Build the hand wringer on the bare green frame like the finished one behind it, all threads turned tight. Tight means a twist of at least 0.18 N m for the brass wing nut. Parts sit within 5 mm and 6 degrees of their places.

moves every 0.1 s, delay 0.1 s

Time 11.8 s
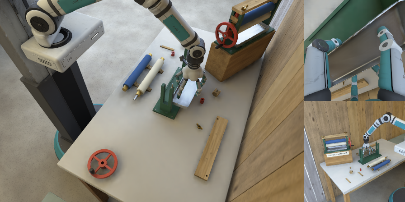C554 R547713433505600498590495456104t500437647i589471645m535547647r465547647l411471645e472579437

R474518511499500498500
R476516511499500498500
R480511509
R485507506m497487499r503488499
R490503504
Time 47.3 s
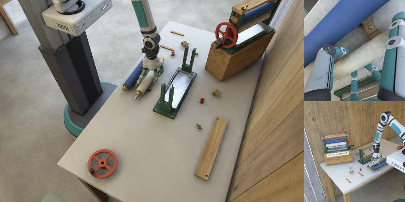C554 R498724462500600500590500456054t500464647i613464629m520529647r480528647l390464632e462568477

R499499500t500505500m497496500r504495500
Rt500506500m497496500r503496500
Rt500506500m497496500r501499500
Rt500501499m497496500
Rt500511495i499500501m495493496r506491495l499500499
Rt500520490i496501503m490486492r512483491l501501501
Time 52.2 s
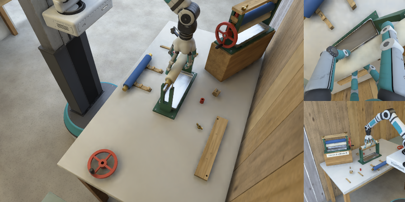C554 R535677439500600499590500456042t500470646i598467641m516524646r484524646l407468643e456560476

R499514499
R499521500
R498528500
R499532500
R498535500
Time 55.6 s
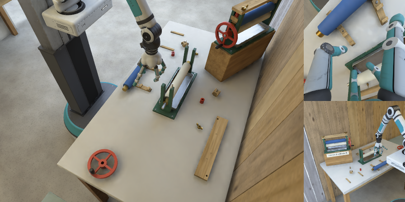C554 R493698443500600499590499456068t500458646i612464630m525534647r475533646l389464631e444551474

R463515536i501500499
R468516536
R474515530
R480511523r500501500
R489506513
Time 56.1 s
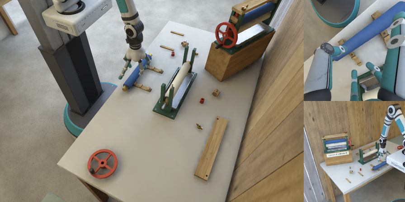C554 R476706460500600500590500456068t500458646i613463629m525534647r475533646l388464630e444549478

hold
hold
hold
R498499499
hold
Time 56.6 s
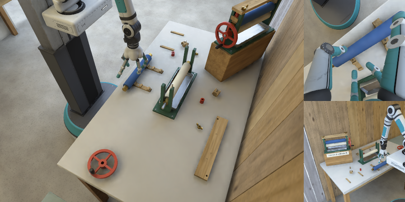C554 R475707462499600500590500456069t500458646i613463629m525534647r475534646l388464630e444549478

R502503506
R508509516
R510518521t500503500m498498500r501498500l499499499
R509528520t500506499i498500501m497495499r503496499l500500499
R505532514500500499500t500501500i500500501m499499500r500499500l499500499
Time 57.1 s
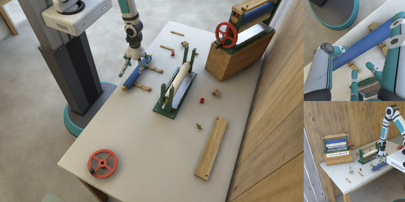C554 R478713469499600500590501456067t500459646i613463629m524533646r476534646l388464630e452555481

R501529506t500502500m498498500r501498500l499500499
R499520501t500504499m498497499r502497499l499500499
Rt500515495i497501503m492489496r507490496l504501504
R499501499t500501501i501500500m499499501r501499501l499500500
Rt500503500i499500501m498497500r502498500l501500500
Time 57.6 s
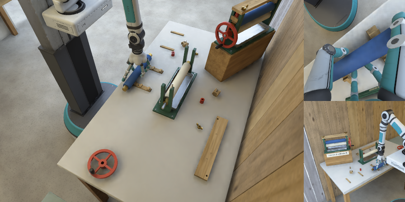C554 R479724471500600500590500456049t500468644i611464630m519527645r480527644l389464631e459562479

Rt500508497i495501504m496493497r504494498l502500502
Rt500522490i494502505m488483492r512484493l505501504
Rt500523488i494502505m487482490r513482491l505502505
Rt500522489i494502505m488483491r511484492l506502505
Rt500522489i494502505r510484492l506502505
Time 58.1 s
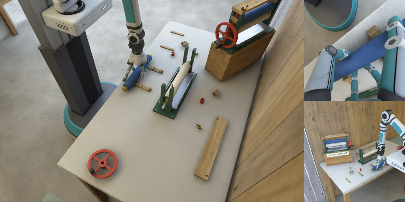C554 R479724471500600500590500456044t500470644i606465635m517525645r483525644l394465635e459562479

Ri494502504
Ri494502504l503501502
Ri494502504m490483492
Ri493502504l501501501
R500492499l502501501
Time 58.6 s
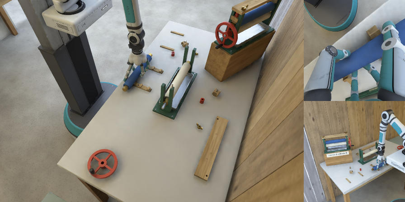C554 R479724471500600500590500456044t500470644i598468641m517525645r483525645l400467640e459562479

R501480498
R507465495i495502503m490482491r510483492
R516452490i495503503l504501502
R524446485l505502503
R528444482
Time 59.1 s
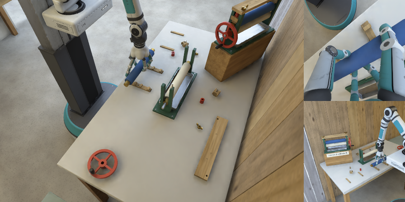C554 R486706467500600500590500456044t500471645i594469643m517525645r483525645l402468641e448550483

R529445481m491481490r510483491l505502503
R529445481
R529445482
R529445482
R530447481
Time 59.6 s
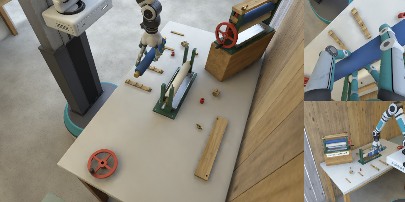C554 R502678458500600500590500456044t500471645i594469643m517525645r483525645l404468642e437542486

R533449479
R538457476
R544470472
R546489471
R545508472
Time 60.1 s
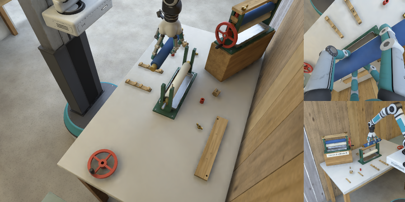C554 R523661445500600500590500456044t500471645i594469643m517525645r483525645l405468642e443547482

R535520478m492480490r509482491l504502502
R521525487
R508519494
R501508498l504502502
hold
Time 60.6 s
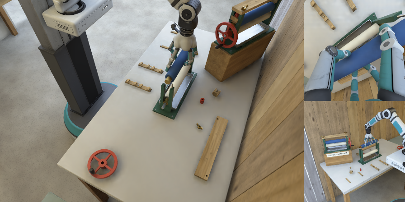C554 R535671439500600500590500456044t500471645i594468643m517525645r483525645l406468643e454558477

hold
Rl505503502
R499498500
R499500500
R498502500
R498504500
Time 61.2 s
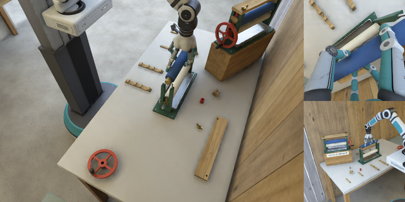C554 R535672439500600500590500456044t500471645i594468643m517525645r483525645l408469643e454559476

R498506500
R498507500
R498507500
R499506500m492479490r508481490l503502502
R499508500
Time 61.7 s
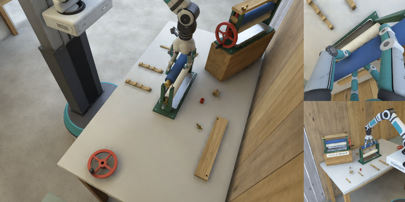C554 R534677439500600500590500456044t500471645i594468643m517525645r483525645l408469643e456561476

R499512500
R498519500
R498527499
R498530499
R499529500
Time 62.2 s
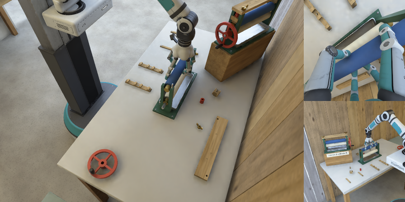C554 R534689439500600500590500456044t500470645i594468643m517525645r483525645l408468643e460567474

R499522500
R498515500
R498507500
R498501500m493479490
hold
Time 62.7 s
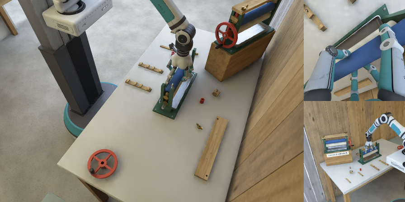C554 R534699439500600500590500456044t500470645i594468643m517525645r483525645l408468643e463571472

hold
R499500500t500516492i497502501m493485493r506486493l502502502
R499499500t500506498i499501501m498494498r502495498l501501501
Rt500499500i500501500m501500500r500501500l501500500
Ri500501500m501500500l500500499
Rt500499500i500501500m501500500r499500500l500501500
Rm501500500r499500500
Rt500497500m502502500r498502500
R498497499t500493500i504500498m505506500r495505500l493499497
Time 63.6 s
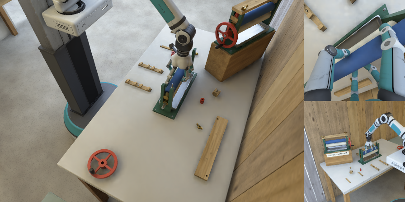C554 R534699439500600500590500456049t500468645i594468642m519527646r482527645l407468643e463571472

R498486499t500492501i510498494m506507500r494507501l488498493
R497473502i516496489r495505501l486497491
R492464513500498500500m502502501r498502501l488497491
R484462525500496500500t500500501i510497492m500499501r500499501l490497491
R477469538500494500500t500504500m497495500r503496500l493498494
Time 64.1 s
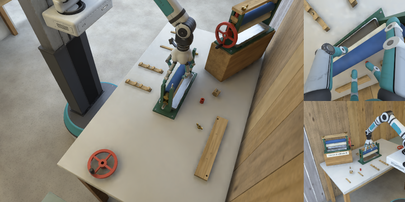C554 R532687442500600500591500458066t500460646i609464633m524534646r476533646l392465634e457561477

R474477547500493500500t500508500m495493500r505493500
R477484552500492500500t500511500i501500499m493491500r506491500
R482489555501493501500r505493500
R490498557501493501500t500506498i499501501m496495498r504495498l502501502
R498507556501492500500t500501500i501500499m499499500r501499500l501500500
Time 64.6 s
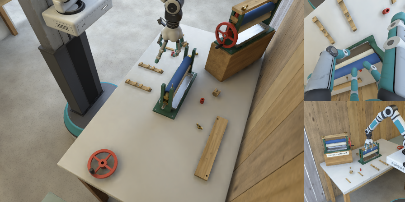C554 R521678469500600499595500470044t500471647i611464630m518524647r482524647l387463629e447548491

R505521551501492500500t500502500m498497500r502498500
R509533544501492500500t500505499i502499498m497496499r502497499l501500500
R512542537500492500500t500516493i499500501m491488494r508488494l502501502
R513546533500492500500t500500501i502499498m499499500r501499500l499500500
R514547530501492500500t500502499m498497499r502497499l499500500
